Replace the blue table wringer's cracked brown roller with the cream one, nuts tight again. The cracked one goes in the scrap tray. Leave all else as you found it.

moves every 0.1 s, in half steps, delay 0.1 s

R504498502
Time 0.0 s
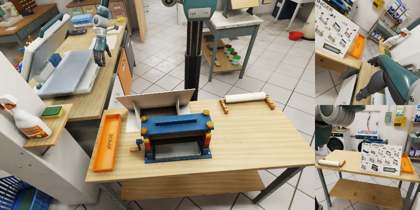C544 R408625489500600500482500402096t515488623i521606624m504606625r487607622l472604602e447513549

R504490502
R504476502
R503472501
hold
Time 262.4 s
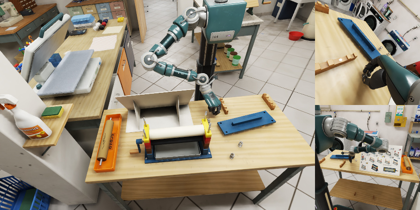C544 R571692421503600496553495415010t515535624i524559625m506561625r490540559l479540554e480620463

R484398481500512500500e478444492
R475384468500520500500t501513496i498494498r499501499l500501499e477440497
R465380458500524500500e479436498
R462380453500526500500t501514495i498492497m500493497r500501499l500501499
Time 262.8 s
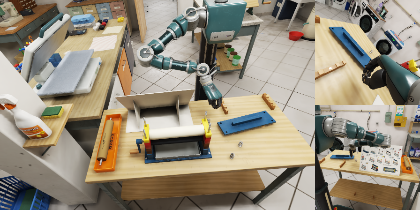C544 R568673418503600495547494412010t515535624i524559625m506561625r490541557l478541552e476609461

R459380451500528502500t501516494m500492496r500501499
R457384452500528502500t501514495m500493497
R453392452500528500500t501512496i499493498r500501499
R443404453500528500500t501511496i499494498m500494498
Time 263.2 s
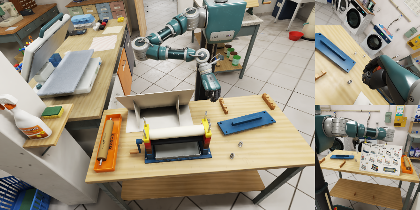C544 R560652409502600495531495405010t515535624i523559625m506560625r490542556l478542551e472597460

R433416453500528502500e483454518
R423432453500528502500e479462527
R413448455500528500500e479470535
R401464455498528500500
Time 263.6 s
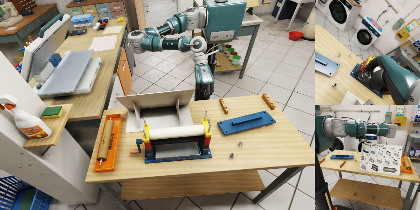C544 R548633399501600495513495401010t515535624i524559625m506561625r490543556l478542551e469589464

R391476455498528502500
R384488454500528502500
R380496455500526500500
R377500456500526500500
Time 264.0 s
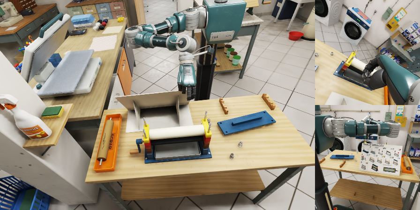C544 R524626388500600495491495401010t515535624i523559625m506560625r490543556l478542551e465586472

R375498456498528502500t501514496i499493498m500493497
R375498456498528502500t501515495e495492513
R376498454498528502500t501517494i498492497m499492496
R381498457498528500500
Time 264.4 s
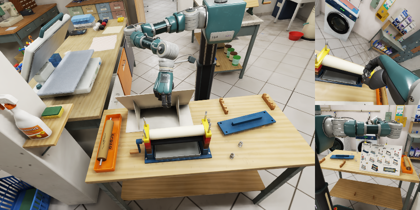C544 R498626379499600495472495404010t515535624i524559625m507561625r490543556l478542551e463585477

R390500461500526500500
R412504469500520502500m500492497
R443510479498512502500
R474510491498506502500
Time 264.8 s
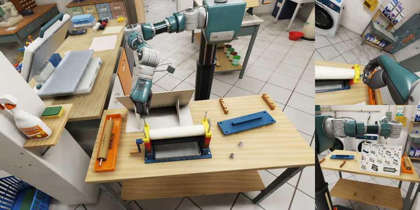C544 R475626371498600496456496410009t515536624i523559625m505560624r490543556l478542551e464585475

R492504500t501511497i499493498m501495498
hold
hold
Ri499494498
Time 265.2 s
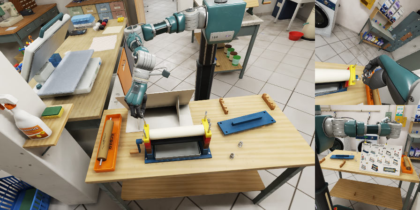C544 R471628369498600496454495412010t515535624i524559625m506560625r490543556l478542551e464586475

hold
R505498503
hold
R505498503
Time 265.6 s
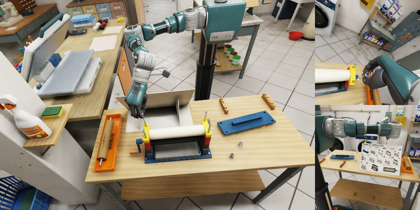C544 R471628369497600495454495412010t515535624i524559625m507560625r490543556l478542551e464586475

hold
hold
R509504506
R514508509
R512512510
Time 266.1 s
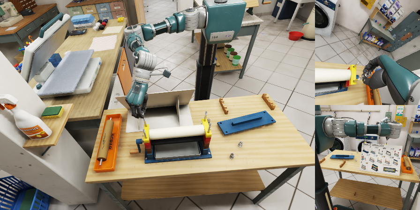C544 R472629370498600496454495412010t515535624i524559625m507560625r490543556l478542551e464586475

R506514507
R503516504
R502514502
R502508502
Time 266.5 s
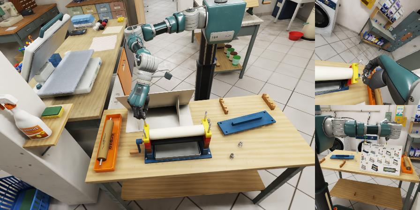C544 R473632371497600496453495412010t515535624i524559625m507560625r490543556l478542551e464587475

Rt502512496
hold
hold
R502514502
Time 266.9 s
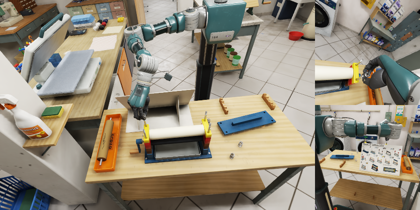C544 R473633371497600496454495412010t515535624i524559625m507560625r490543556l478542551e464587475

R502530502
R503542504
R503544504
R503542504
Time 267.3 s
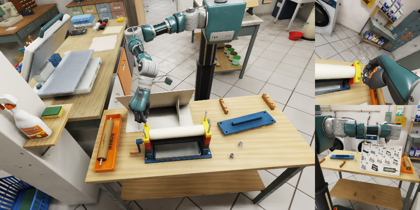C544 R473639371497600495453495412010t515535624i524559625m507560625r490543556l478542551e464588475

R502538502
R502528502e502502498
R502520502
hold
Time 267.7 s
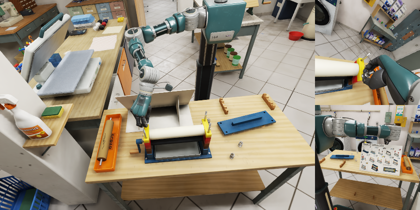C544 R473646371497600496453495412010t515535624i524559625m507560625r490543556l478542551e464590475

R503502504
Rt502513496i498492497
Rt502515495i498491497m499493498
Rt503517494i498490496m499492497
Rt501508497i499495498m500496498
Rt500499500i500501500m501500500
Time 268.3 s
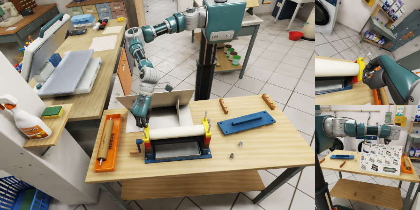C544 R473647371497600495453495412009t515535624i524559625m506560625r490543556l478542551e464590475

Rm501502500
Rt500499500i500502500m500502500
Rt500498500i500502500m500503500
Rt500497500i500503500m500503500
Rt500493500i500507500m500507500r500499504l501498502
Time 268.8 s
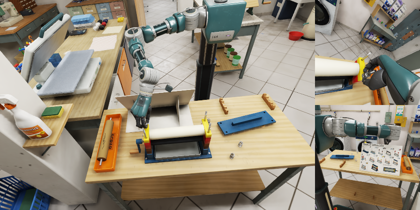C544 R473647371497600496453495412015t515532624i524562625m506563625r490543556l478542551e464590475

Rm500505500l500499503
Ri499504500r500497504l500498505
Rt500498500r500499505l500499504
R502490502r500499505l500500502
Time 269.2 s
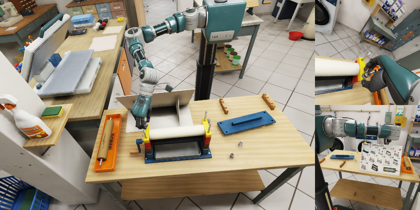C544 R473647371497600496453495412027t515526624i524568625m506569625r490540560l478540555e464590475

R502478502r500500504l501500502
R502466502
R502458502r500500502l500500502
R503454504r500500501l500500502
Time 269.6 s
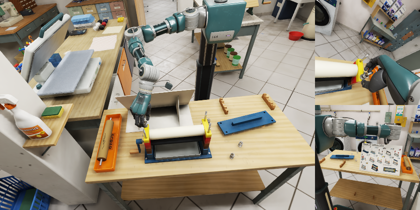C544 R473643370497600495453495412028t515526624i523568625m506569625r490540565l479539558e464589475

R503452504
R506448501t500496500i500503500m500503500
R511442502
R533440499500502500500
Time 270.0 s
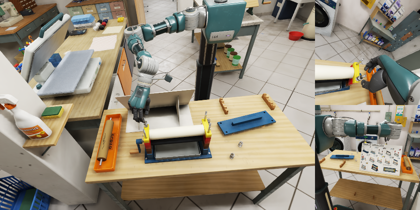C544 R473633371497600495453495412032t515523624i523570625m506570625r490540566l479539560e464587475

R567450498500504500500
R601470495500506500500e515492462
R624486495500506500500
R632496495500506500500
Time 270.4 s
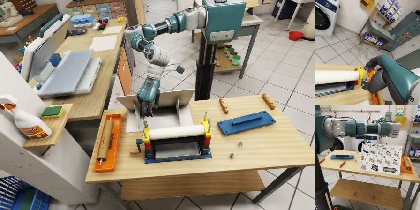C544 R488625370498600495451495413035t515522624i523571625m506572625r490540566l479539560e466586471

R636498494500506500500
R634500495500506500500e549502422
R636498496500506500500e554500424
R634498497500506500500e565500419
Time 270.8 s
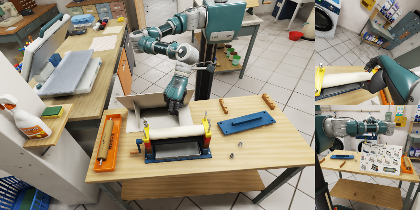C544 R514625368497600495447495415035t515522624i523571625m506572625r490540566l479539560e473586457

R636500496500506500500e573502420
R632504495500508500500
R628510496500508500500
R620524496500506500500
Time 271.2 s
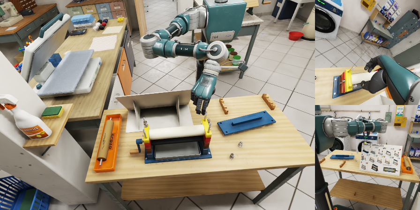C544 R541625367497600496443495418035t515522624i523571625m506572625r490540566l479539560e488586441

R611534495500506500500e587516445
R604550497500506500500e584520454
R598562498500506500500
R588580500500506500500
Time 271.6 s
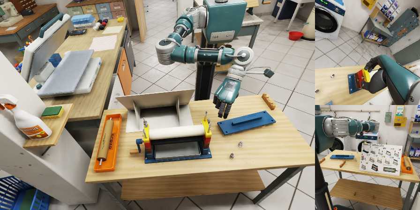C544 R560632366497600496440495420035t515522624i523571625m506572625r490540566l479539560e505589429

R579592498498506500500
R573604499498506500500
R569610498500506498500e572556493
R567612498500506498500e577554496
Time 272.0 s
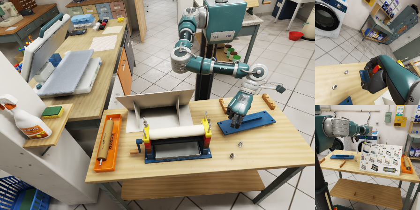C544 R577650365496600496436494423035t515522624i523571625m506572625r490540566l479539560e521600424

R565612499498506500500e582552501
R557612500498506500500
R541606502
R525592501
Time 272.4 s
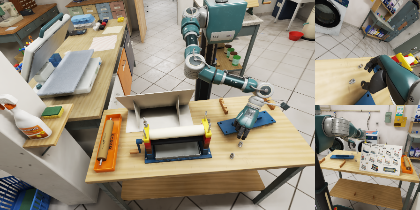C544 R591676364496600496432495427035t515522624i523571625m506572625r490540566l479539560e537611425

R511568502
R504542501
R500518502
hold
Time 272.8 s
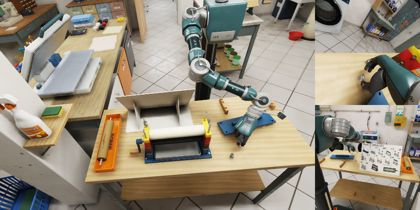C544 R593689364496600496432495427035t515522624i523571625m506572625r490540566l479539560e543618428

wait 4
R500498502
hold
hold
R498518502
R496538503e511512506
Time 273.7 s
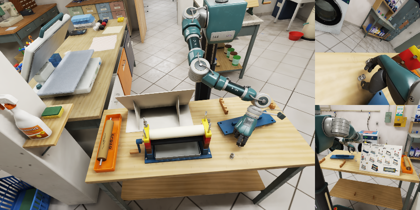C544 R593689364496600496432495427035t515522624i523571625m506572625r490540566l479539560e543619428

R496544503
R500530502t500503500i500498500m500498500
R500516502t500505500i500496500m500496500
Ri500496500m500496500
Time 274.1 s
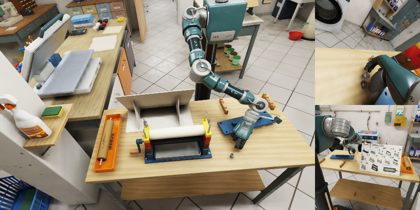C544 R592696364496600496432495427032t515523624i523570625m506570625r490540566l479539560e545621429

Rt500504500i500496500m500496500
Rt500503500i500496500m500496500
Rt500503500i500496500m500496500
Rt500504500i500496500m500496500
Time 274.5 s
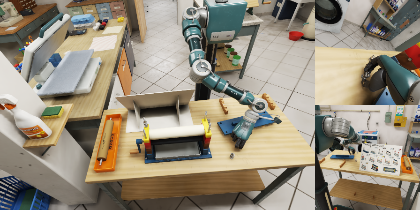C544 R592697364496600496432495427022t515528624i523565625m506565625r490540566l479539560e546622429

Rt500504500i500496500m500496500
Rt500504500i500496500m500496500
Rt500504500i500495500m500496500
Rt500499500i500501500m500496500
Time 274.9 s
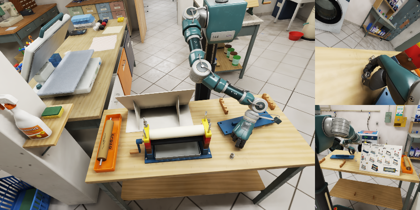C544 R592697364496600496432495427014t515532624i524561626m506560625r490540566l479539560e546622429

Rt501504499i500498499m500499499
Rt501512496i499495498m500497498r500500497l500500498
Rt501514496i499494498m499497498l501500497
Ri499494498m499496498r500500497
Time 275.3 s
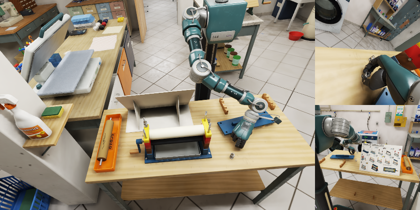C544 R592697364496600496432495427012t515533624i524560625m506559625r490540565l478539559e546622429

Rt501511497i499493498m500495498r500500497l501501498
R503494504r500500497l500500498
R503482504r500500497l500500498
R500468502
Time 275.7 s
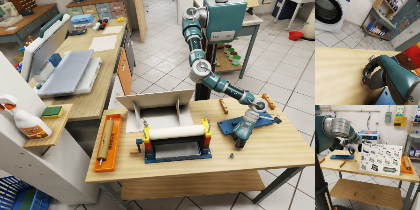C544 R592696364496600496432495427010t515534624i524559625m506559625r490540561l479540555e546622429

R498448500r500501497l500501498
R496432501
R493410495e474456481
R482398493r499501498l500501498e465444479
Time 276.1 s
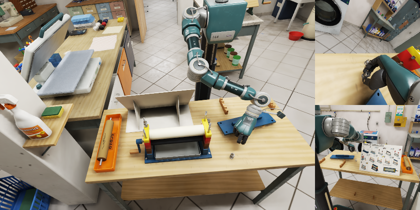C544 R591685364496600496432495427010t515534624i524559625m507559625r491541558l479541553e542618427

R470390486t501512496
R455396481r500501499
R441406473502496500500t501511497r500502499
R428414468500494500500
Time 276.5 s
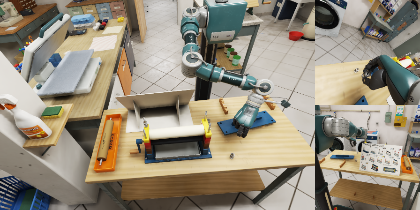C544 R584664360497600496432495426010t515534624i524560625m507559625r490542556l478542551e533607424

R416422460500492500500e431454504
R407426456500492502500e438452505
R402428453500494502500e439456511
R403430455500494500500e442460514
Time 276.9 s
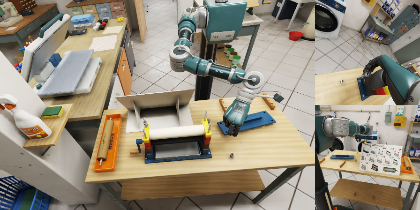C544 R569650353497600496436495423010t515534624i524559625m507559625r490543556l478542551e520598424

R401434457500494500500e446462515
R400436461500492500500
R395442469498492500500
R393450477498494500500
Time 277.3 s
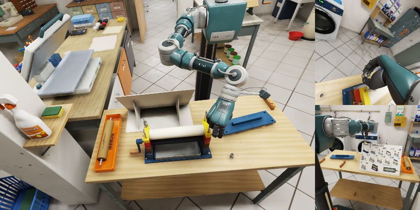C544 R549637344497600496440495420010t515534624i524559625m507559625r490543556l478542551e508590428

R389460488500494500500
R389468498500494502500e444486534
R385476507500492502500e438488544
R383482518498492500500e433492551
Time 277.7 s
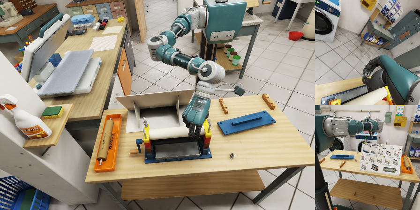C544 R523628341497600496444495417010t515534624i524559625m507559625r490543556l478542551e496587434

R377492527500494500500e432498557
R376496534500494500500e435500560
R377496536500492500500
R379498537500492500500
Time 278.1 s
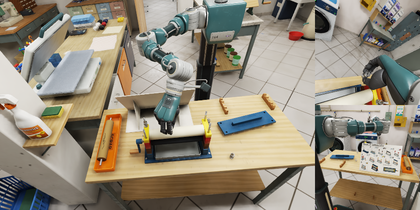C544 R498626346497600495449495414010t515534624i524559625m507559625r490543556l478542551e482585445

R385500534500494500500t502512496i498493498
R398500529500496500500t502511496
R429506523500496500500t502512496
R460512514
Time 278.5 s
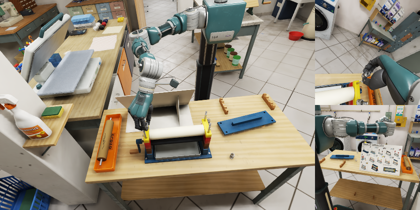C544 R475626352498600495452495412010t515534624i524560625m507559625r490543556l478542551e473586457

R485508507
Rt501511497
hold
hold
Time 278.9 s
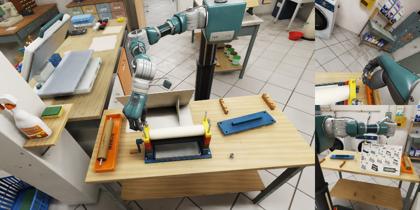C544 R472628353498600495453495412010t515534624i524560625m506559625r490543556l478542551e471587460

hold
hold
R509504506
R515510511
R512514510
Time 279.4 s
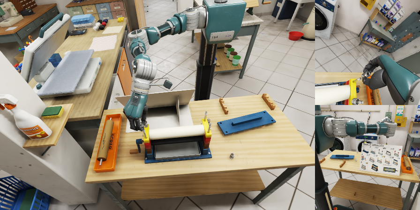C544 R473629353498600495453495412010t515534624i524560625m506559625r490543556l478542551e471587460

R505514505
R502514502
R503514504e501498496
R503508504
